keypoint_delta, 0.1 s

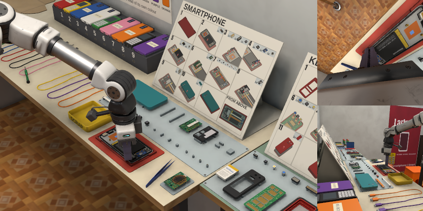R -129 925 1137, 0 100 0, -15 0 99, 4. Camera 949, -3 56 83, 100 5 0

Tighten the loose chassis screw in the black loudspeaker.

R501502502485500498512500505
